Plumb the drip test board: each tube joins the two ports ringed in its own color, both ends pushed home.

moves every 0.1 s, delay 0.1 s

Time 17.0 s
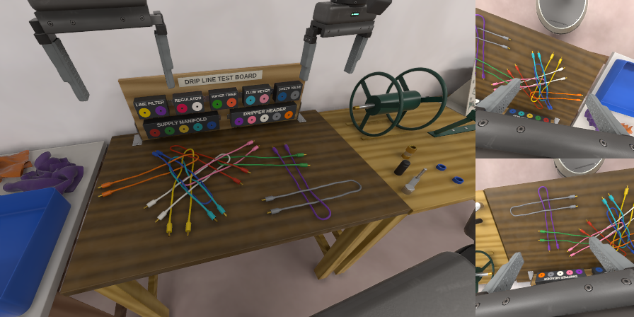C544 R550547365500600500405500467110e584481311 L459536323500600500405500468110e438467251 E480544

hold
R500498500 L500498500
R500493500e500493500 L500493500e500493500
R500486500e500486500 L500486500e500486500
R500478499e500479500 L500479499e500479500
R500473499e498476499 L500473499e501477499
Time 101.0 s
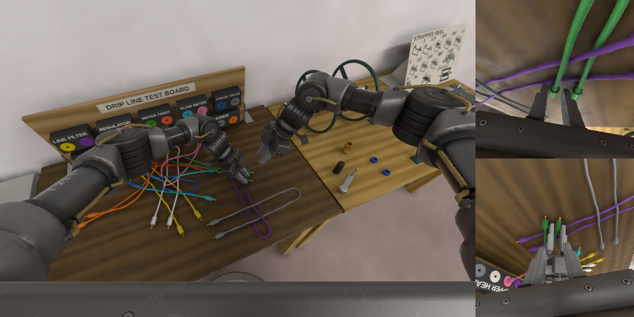C555 R519648356458591493516500401028e594570324 L509678352550585485528500596022e436593322 E500554

L500505500500499500478
hold
hold
hold
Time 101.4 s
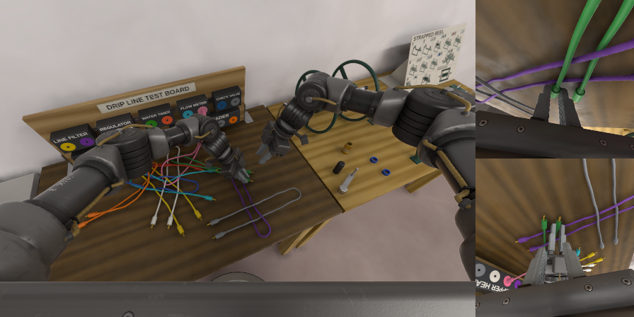C554 R519648357458591493516500401028e594570324 L509678352550585485527501596014e436594322 E500554

hold
hold
hold
hold
L494496504
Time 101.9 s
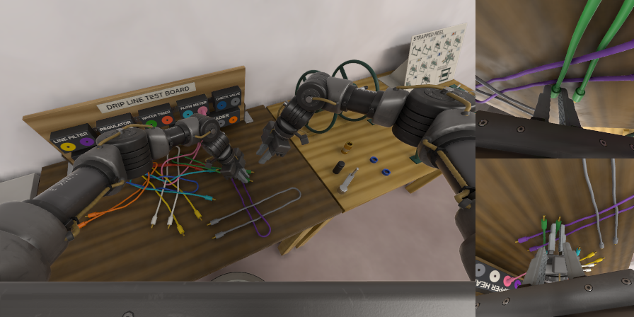C554 R519648357458591493516500401028e594570324 L509678352550585485527501596014e436594322 E500554

L486485506
L479467508
L476451507e464472509
L474444505500497500500
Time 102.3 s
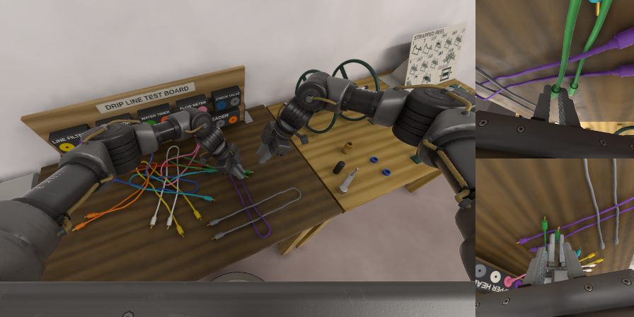C555 R519648356458591493516500401028e594569323 L503668354550585486527500596014e425588323 E500554

L471445503500493500500
L465455502499487499500
L460465502499483499500
L457476501499480498500
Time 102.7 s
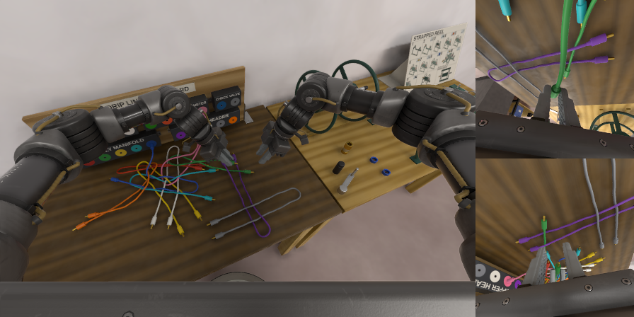C555 R519649356458591493516500401028e594570324 L490650355552585494512500599014e406582322 E500554

L458481500500479498500
L458482500500478498500
L460482500500479499500
L460483500500479499500
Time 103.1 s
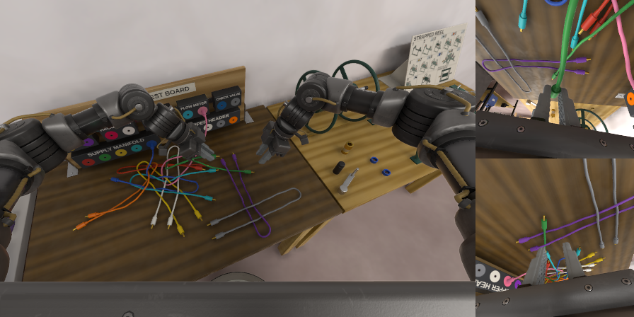C555 R519649356458591493516500401028e594570324 L476643356554584507487500599014e392582316 E500554

L459483500500479499500
L459483500500478498500
L459483500501478498500e465488475
L459483500501479499500e467487475
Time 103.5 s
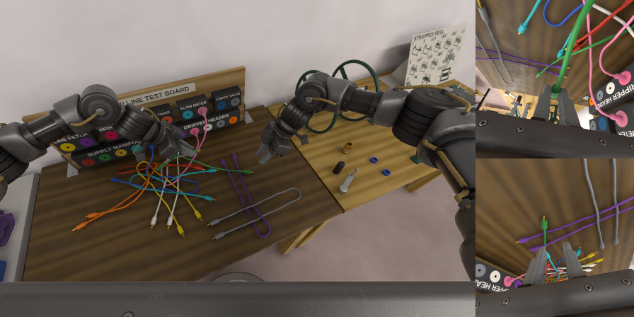C555 R519649356458591493516500401028e594570323 L458636356551583525456500590014e373579304 E500554

L458482500501479499500
L459484500501479499500
L459488500501479499500
L459495500501479499500
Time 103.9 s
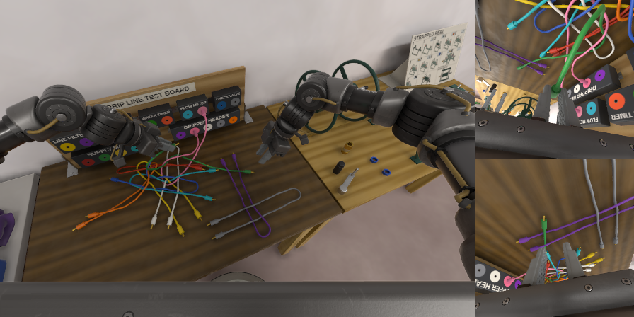C555 R519648356458591493516500401028e594570324 L442630356543582539433500574014e362575294 E500554

L458500500501478499500
L458508499501478499500
L459513499501479500500
L458518499501479500500
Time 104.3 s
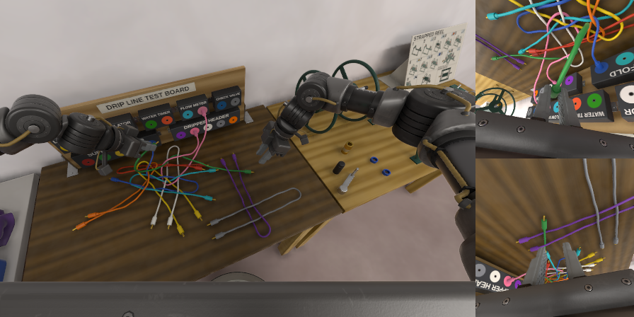C555 R519648356458591493516500401028e594570324 L426632356531580551414500552014e355574284 E500554

L458519499501479500500
L458520499501478500500
L458520499502478500500
L458520499502478500500
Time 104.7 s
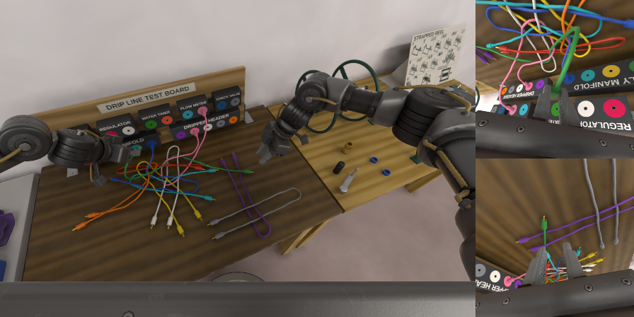C555 R519648356458591493516500401028e594570324 L410639356515580559403500525014e351576276 E500554

L458520499502478500500
L458519498501479500500e495499488
L459520498501479500500
L458519498501479500500
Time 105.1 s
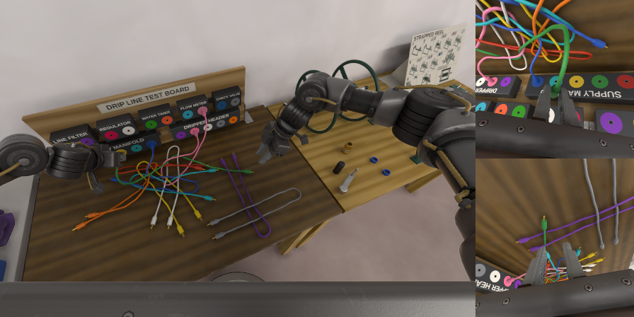C555 R519649356458591493516500401028e594570324 L396646356500579562400500500014e349577271 E500554

L458520499502479500500
L457521500502478501500
L459524502501479501500
L469527508501485501500
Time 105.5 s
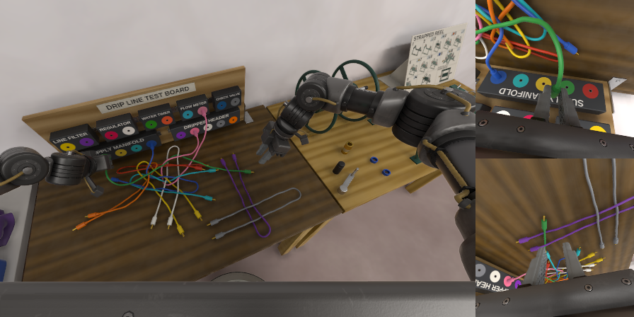C555 R519649356458591493516500401028e594570324 L378655356480577560405500469014e349579268 E500554

L479527514501492500500
L489523513
L495516509
L499509504
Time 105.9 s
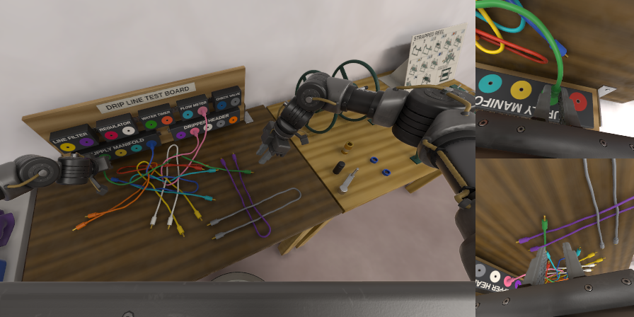C555 R519649356458591493516500401028e594570323 L372664360476577559408501462014e352584270 E500554

hold
hold
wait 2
L498500505
L496499511
